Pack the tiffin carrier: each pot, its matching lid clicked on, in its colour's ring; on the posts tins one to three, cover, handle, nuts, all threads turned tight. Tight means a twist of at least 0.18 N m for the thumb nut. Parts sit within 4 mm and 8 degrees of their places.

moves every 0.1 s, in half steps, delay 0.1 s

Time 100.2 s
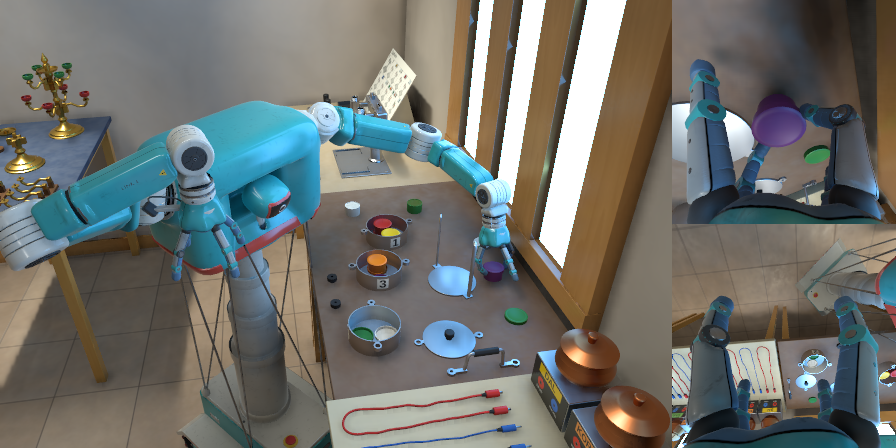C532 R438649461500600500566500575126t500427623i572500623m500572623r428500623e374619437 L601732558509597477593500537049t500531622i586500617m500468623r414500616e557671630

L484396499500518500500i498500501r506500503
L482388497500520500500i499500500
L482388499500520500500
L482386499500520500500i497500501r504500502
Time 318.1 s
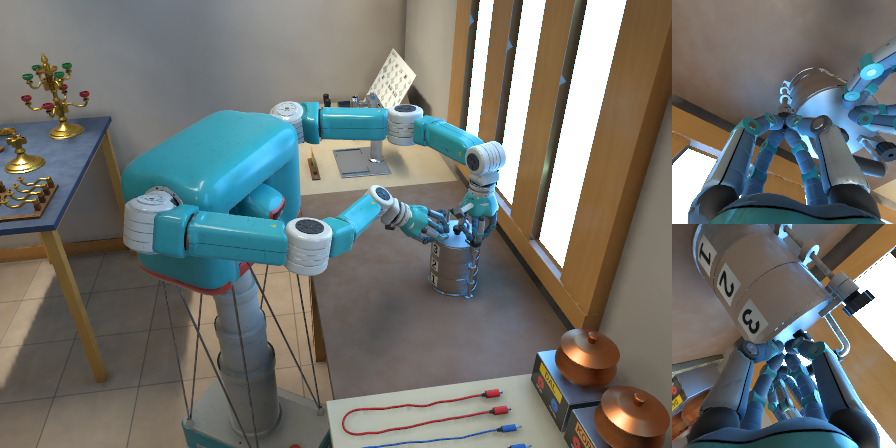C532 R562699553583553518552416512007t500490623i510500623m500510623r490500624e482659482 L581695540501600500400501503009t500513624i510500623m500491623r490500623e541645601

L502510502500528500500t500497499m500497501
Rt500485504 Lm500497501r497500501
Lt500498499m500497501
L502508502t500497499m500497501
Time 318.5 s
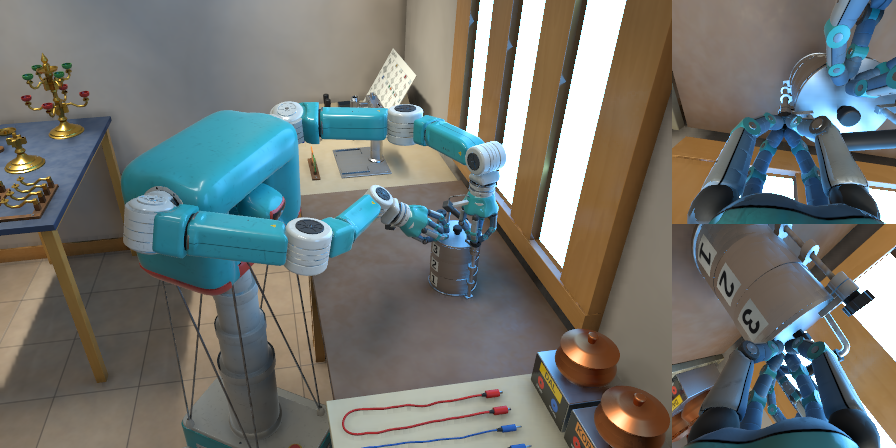C532 R562699553583553518552416512007t500490623i510500623m500510623r490500624e482659482 L581695540500600499410501543009t500512624i510500623m500490623r490500623e541645601

L502500502502496500500
L502492502502484500500t500497498i503500501
L502492502500448500500
L500492502500414500500t500498499i500500499m500501500r501500500
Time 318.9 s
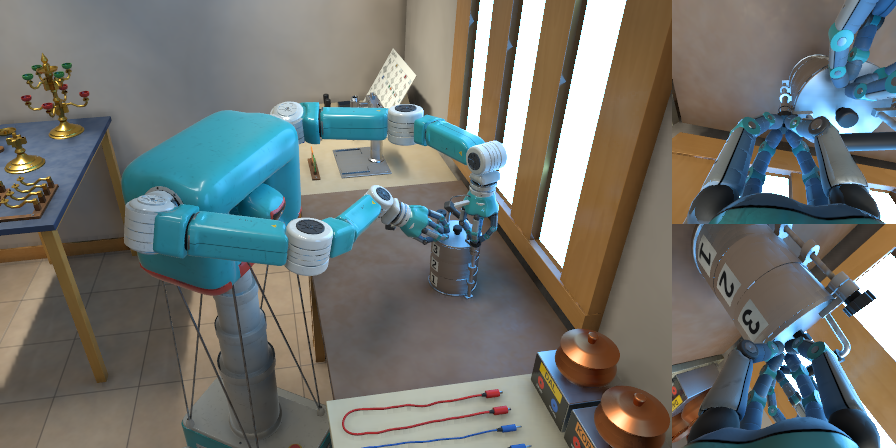C532 R562700553583554518552416512006t500490622i510500623m500510623r490500624e482659482 L581695541500600500407500538009t500511624i511500624m500488624r488500624e541645601

Rt500485506 L500496502500398500500t500501500i498500499m500502499
L500498500500394500500t500501501r502500499
L500498500500392500500
L500498502498394500500
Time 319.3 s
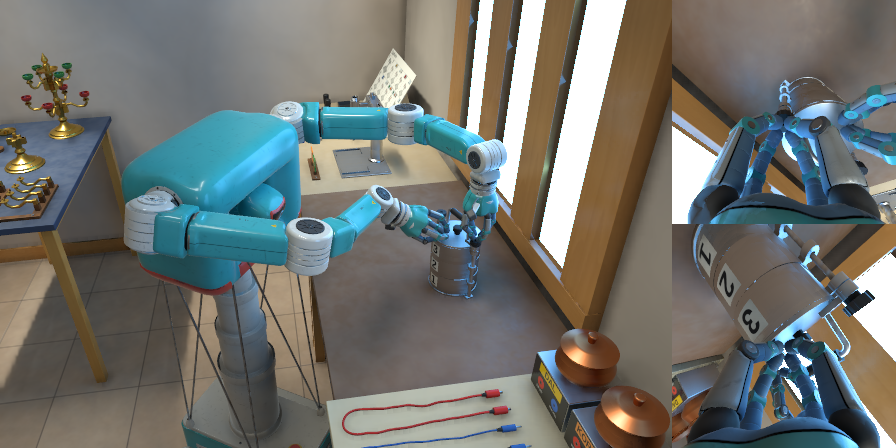C532 R562699553583554518552416512007t500490623i510500623m500510623r490500624e482659482 L581694541500600500409500458008t500510623i511500623m500489623r489500624e541644601

L500498502498394500500
L500498502500394500500e500510498
L500498500500394500500
Rt500485505 L500498500500392500500
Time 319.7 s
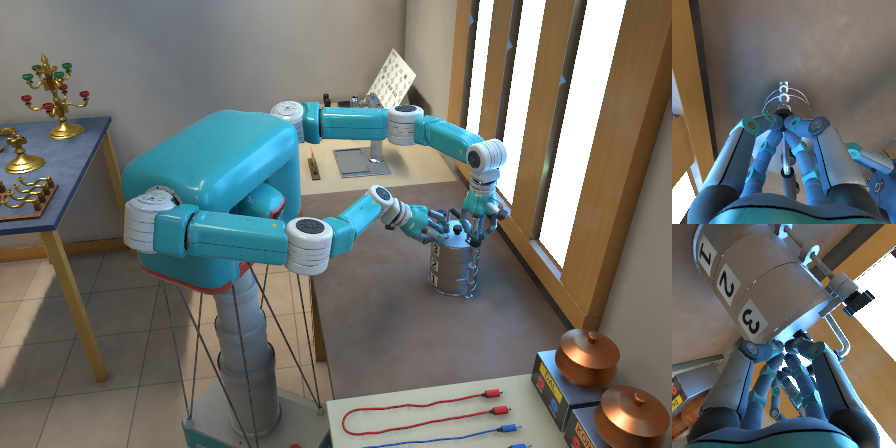C532 R562699553583554518552416512007t500490623i510500623m500510623r490500624e482659482 L581694541500600500466500406008t500510623i511500623m500489623r490500623e541645601

L500498502500392500500
L500498500500392500500
L500498500500394500500
L500498500500392500500
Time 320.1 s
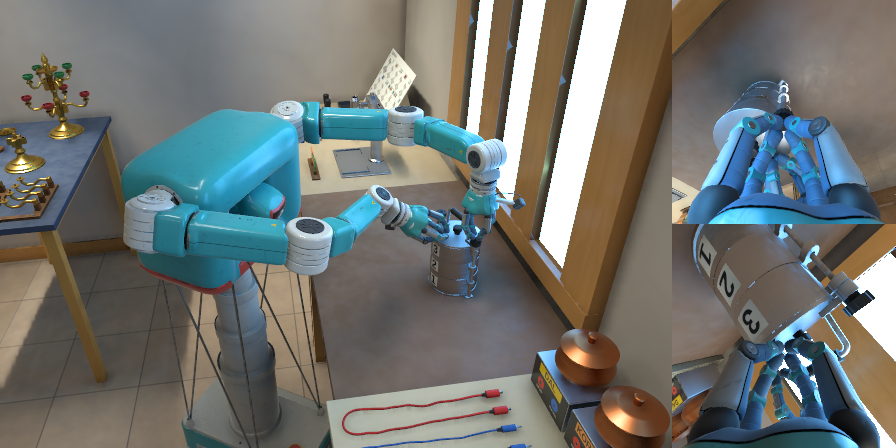C532 R562699553583554518552416512006t500490623i510500623m500510623r490500624e482658482 L581694541500600500545500411008t500510623i511500623m500489623r490500623e541645601

L500498502500394500500
L500498502500394500500t500505500i504500500m500496500r496500500
L500498502500394500500t500513500i512500500m500488500r487500500
L500498500500400500500t500514500i513500500m500487500r486500500
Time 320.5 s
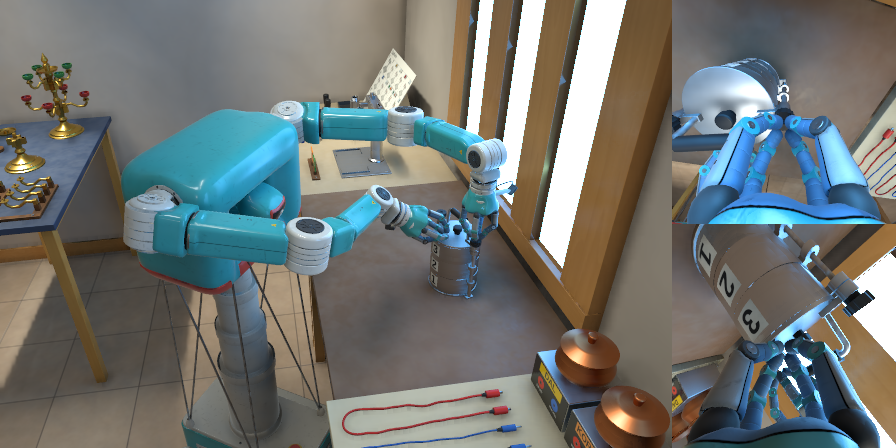C532 R562699553583554518552416512006t500490623i510500623m500510623r490500624e482658482 L581694541500600500595500470012t500512623i512500623m500488623r488500623e541646601

L500498500500436500500
Rt500484505 Lt500504500i506500500
hold
hold
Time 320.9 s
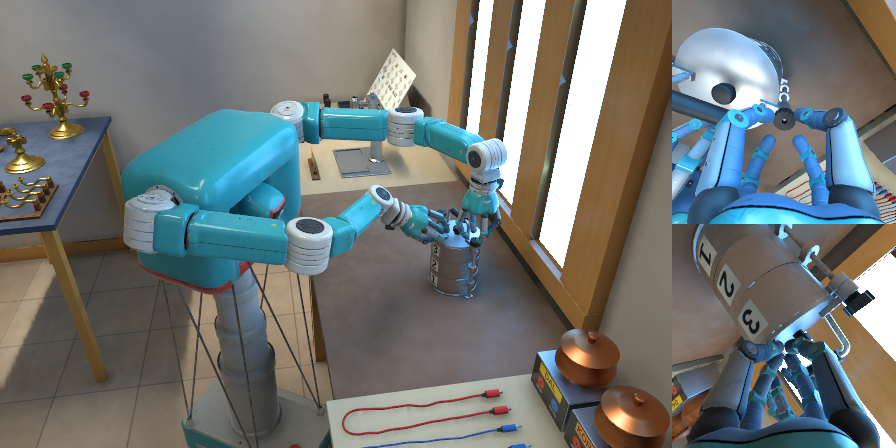C532 R562699553583554518552416512006t500490623i510500623m500510623r490500624e482658482 L581694541500600500600500508035t500524623i523500623m500476623r476500623e541646601

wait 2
L500508500
L502520500t500495500i496500500m500504500r504500500
L502524502500502500500t500488500i488500500m500512500r512500500
L502520502t500488500m500512500
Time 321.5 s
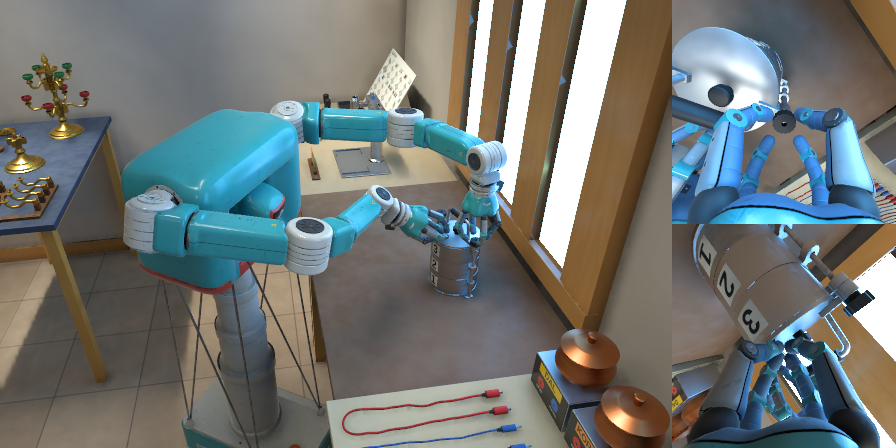C532 R562699553583554518552416512006t500490623i510500623m500510623r490500624e482658482 L581696541500600501600500507034t500523623i524500623m500476623r476500623e541647601

Lt500497499i495500499m500505499r505500499
Lt500492494i488500493m500513492r512500493
Lt500481487i473500481m500528480r527500481
L500504500500508500500t500472479i463500468m500538467r537500468
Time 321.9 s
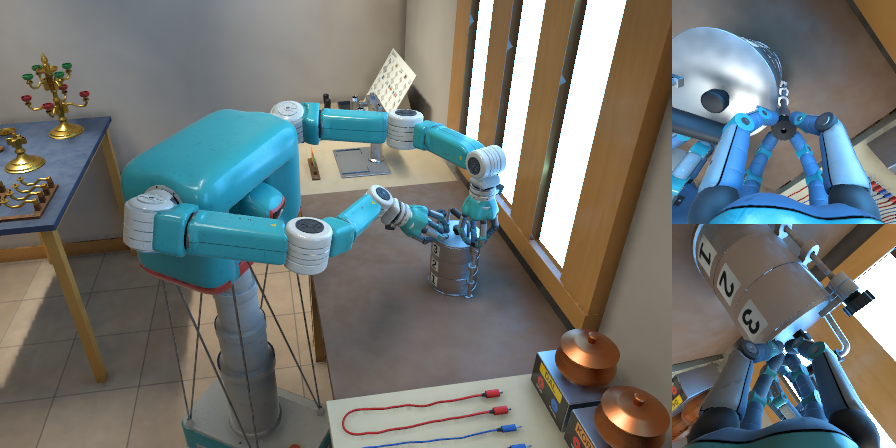C532 R562699553583554518552416512007t500490623i510500623m500510623r490500624e482659482 L582698541500600500600500507021t500517623i517500623m500482623r483500623e541648601

L500504500500544500500t500473481i464500470m500537469r536500470
L500504500500580500500t500474481i465500471m500536470r535500471
L502504502500596500500m500536471r535500472
L502506502500594500500
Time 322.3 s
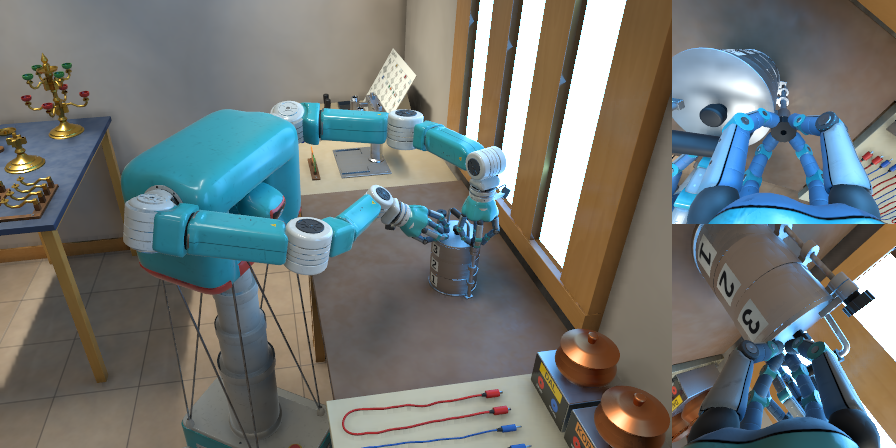C532 R562699553583554517552416512007t500490623i510500623m500510623r490500624e482658482 L582699541500600500599500485018t500515622i516500622m500483622r484500622e541648601

L502506502500558500500
L500506502500522500500
hold
hold
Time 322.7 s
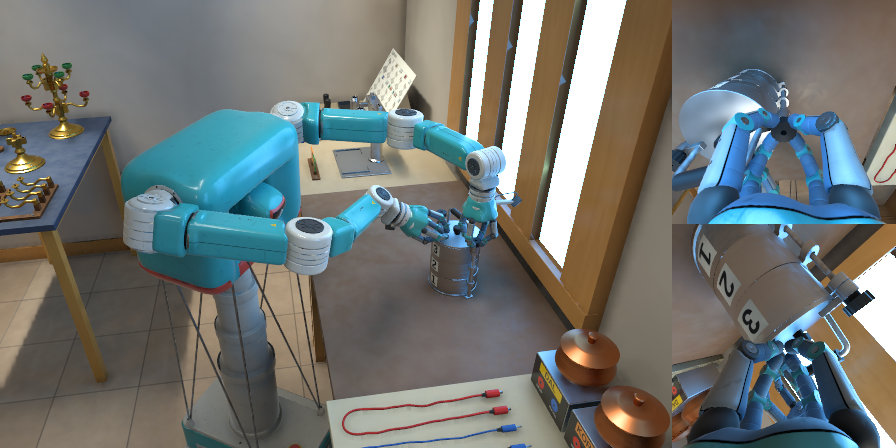C532 R562699553583554517552416512007t500490623i510500623m500510623r490500624e482659482 L581699541500600500577499437018t500515621i516500621m500483622r484500622e541648601

L502502502502506500500t500486492i480500488m500521488r520500488
L502500502502510500500t500501500i499500500m500501500r501500500
L502500502500508500500t500501500i501500500m500499500r499500500
Lt500502500i502500500m500498500r498500500
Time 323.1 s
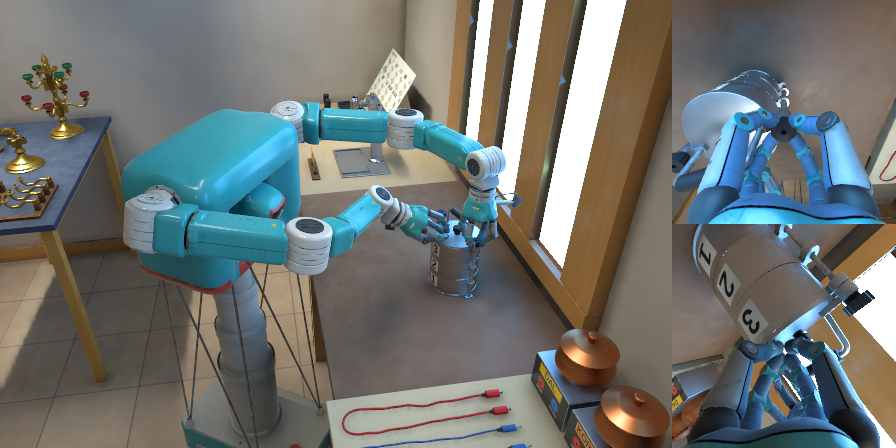C532 R562699553583554518552416512007t500490623i510500623m500510623r490500624e482659482 L581699541500600500575500434020t500516622i517500622m500483622r483500622e541647601

Lt500503500i503500500m500497500r497500500
L502500502500492500500t500503500i503500500
L500500500500456500500m500498500r498500500
L500498500500416500500t500498501i498500501m500503501r502500501
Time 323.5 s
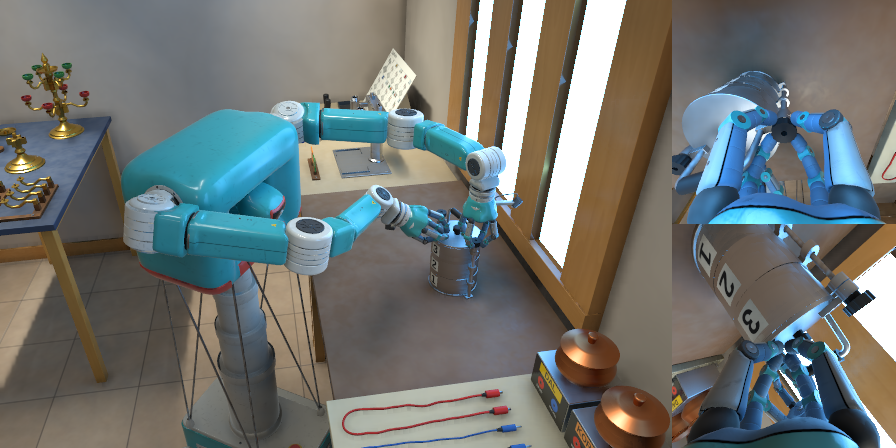C532 R562699553583554518552416512007t500490623i510500623m500510623r490500624e482658482 L582699541500600500575500434027t500520622i520500622m500479622r480500622e541648601

L500498500500398500500t500491501i490500501m500510501r510500501
L500498500500402500500t500495498i491500496m500510496r510500496
L500498500500438500500t500486491i477500486m500524485r524500485
L500500500500478500500t500476482i466500472m500536470r535500471
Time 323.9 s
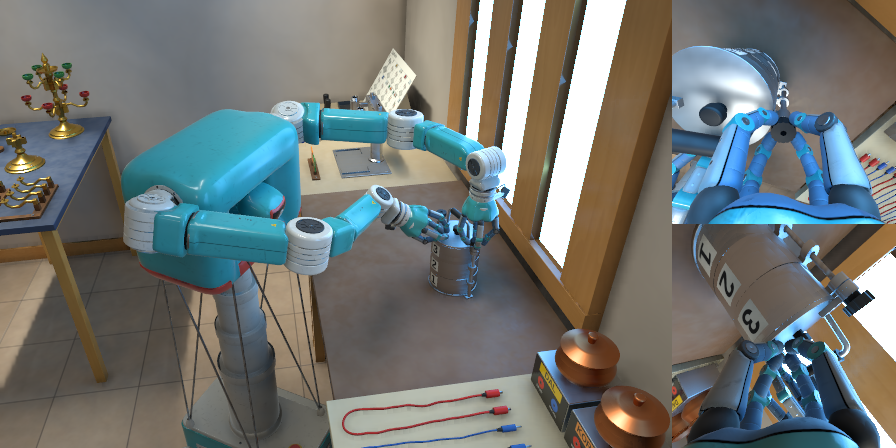C532 R562699553583554518552416512007t500490623i510500623m500510623r490500624e482658482 L582699541500600500600500496023t500517624i518500624m500481625r481500624e541648601

Lt500477484i467500474m500534473r534500473
L500496500498506500500t500477484i466500472m500537470r535500471
L498496500500542500500i467500473m500537469
L498498498500580500500i468500474r536500470
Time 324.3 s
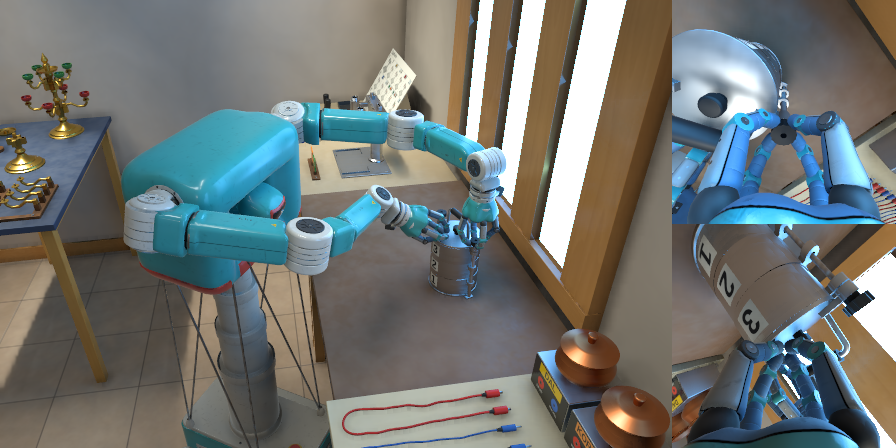C532 R562699553582554518553416512007t500490623i510500623m500510623r490500624e482658482 L582699541500600501600500506020t500515621i515500621m500482622r482500622e541648601

Rt500483506 L498498498500596500500t500481487i471500478m500534474r534500474
L498500500500594500500t500478485i468500475m500537470r537500470
L498500500500560500500
L498500502500522500500
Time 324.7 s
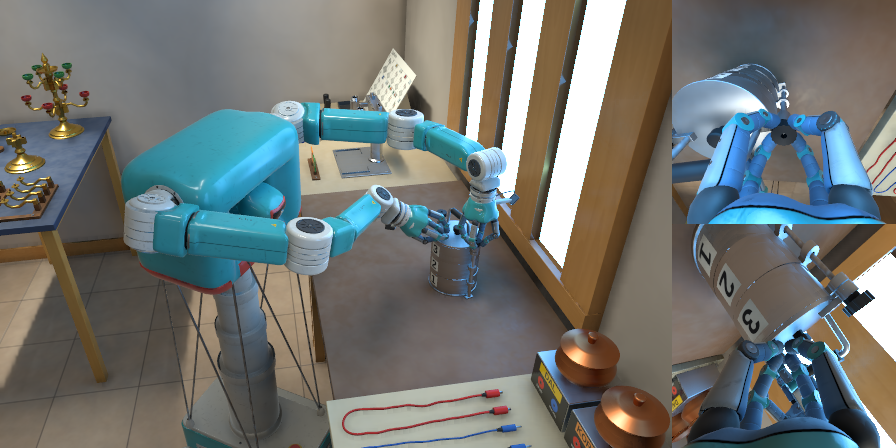C532 R562699553582554518552416512007t500490623i510500623m500510623r490500624e482658482 L582699541500600500583500444020t500515621i515500621m500482622r482500622e541648601

Lr536499471
Rt500484505
L498500502502502500500t500483490i475499483m499530480r530499480
L498498502502506500500t500494497i490500495m500512495r512500495
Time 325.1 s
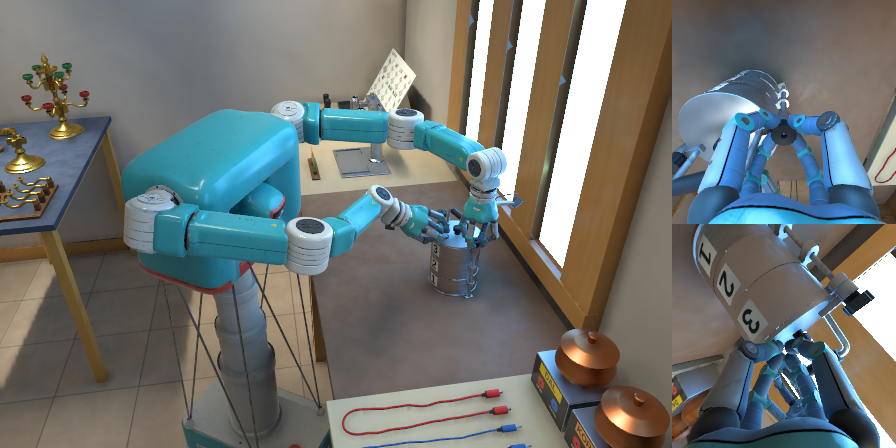C532 R562699553583554518552416512007t500490623i510500623m500510623r490500624e482658482 L582699541500600500577500437020t500515621i515500621m500482622r482500622e541648601

L498494502500510500500t500501500i501500500m500499500r499500500
L498494502500508500500t500502500i502500500m500498500r498500500
Lt500502500i502500500m500497500r498500500
Lr498500499
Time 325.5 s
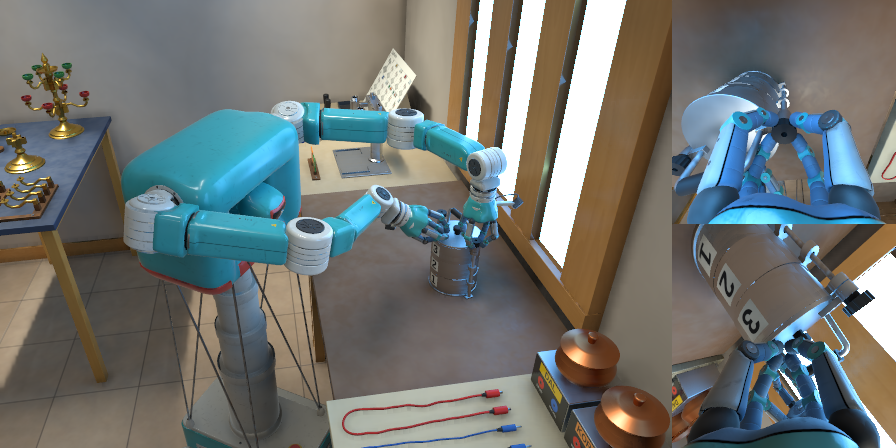C532 R562699553582554518552416512007t500490623i510500623m500510623r490500624e482658482 L582699541500600500574500433025t500518622i517500622m500480623r480500623e541647601

L500498500500494500500t500501499i501500499
L500498500500456500500r499500500
Rt500484505 L500498500500416500500t500499501i499500501m500503500r502500501
L500498502500396500500t500493502i492500502m500511500r510500501
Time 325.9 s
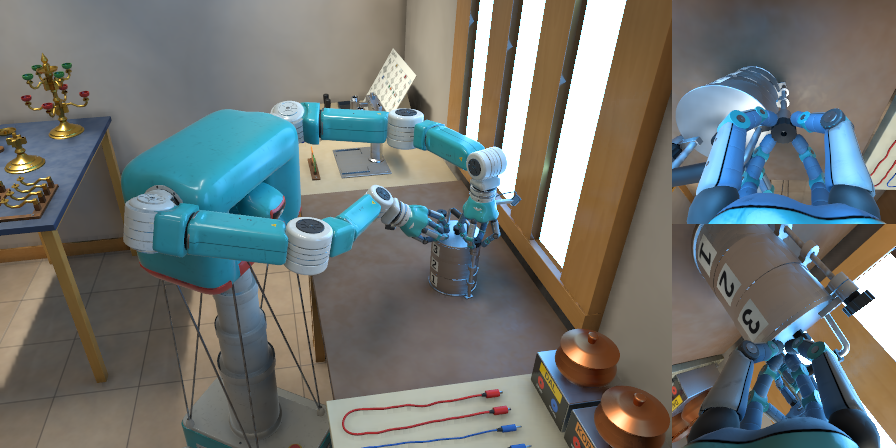C532 R562699553583554518552416512007t500490623i510500623m500510623r490500624e482658482 L582699541500600500582500443028t500519621i519500621m500478623r478500622e541647601

L500500502500402500500t500492502r511500501
L500500500500438500500t500498499i494500497m500508497r508500497
L500500500500478500500t500487490i478500484m500523484r523500484
Lt500477482i466500471m500535471r534500471
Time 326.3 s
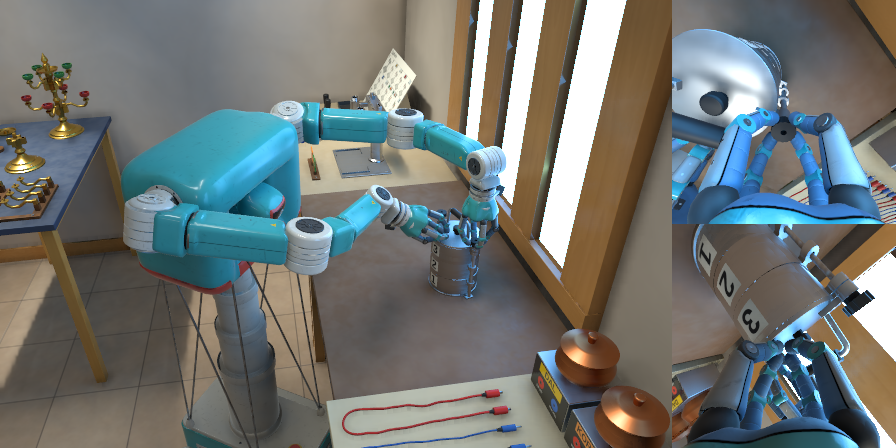C532 R562699553583554517552416512007t500490623i510500623m500510623r490500624e482658482 L582699541500600500600500506021t500517623i517500624m500482624r482500624e541647601

L502500500500506500500t500475481i465500469m500536469r536500469
Rt500484505 L500498500500542500500t500476483i466500471r535500471
L500498500500580500500t500477483m500535471
L500500500500598500500i466500472
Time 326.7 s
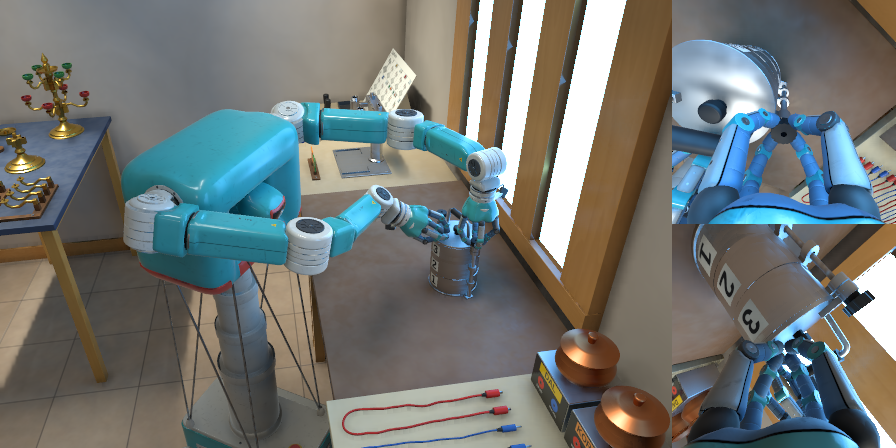C532 R562699553583554517552416512007t500490623i510500623m500510623r490500624e482658482 L582699541500600500600500493018t500515621i515500621m500483622r484500622e541648601

L500502500500592500500
L500502502500558500500
hold
L500500502500504500500
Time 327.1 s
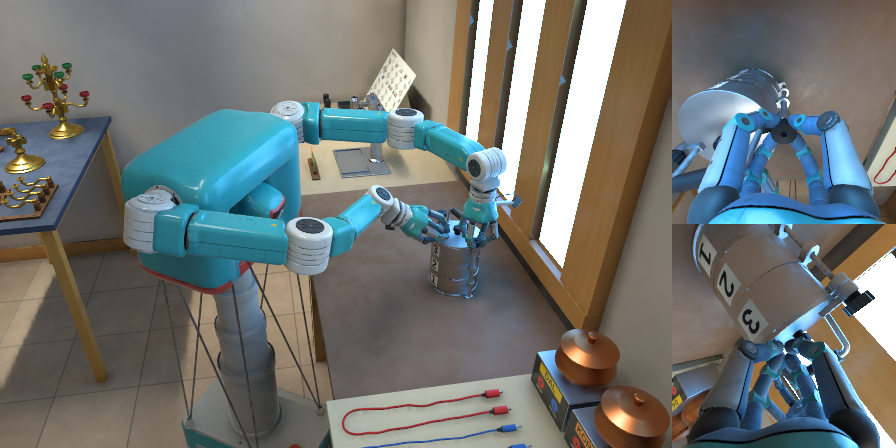C532 R562699553583554518552416512007t500490623i510500623m500510623r490500624e482658482 L582699541500600500577500437018t500515621i515500621m500484622r484500622e541647601

hold
hold
R498510500 L500498502500504500500t500482489i472500481m500529481r528500481
L500496502500510500500t500494497i489500495m500511495r511500495
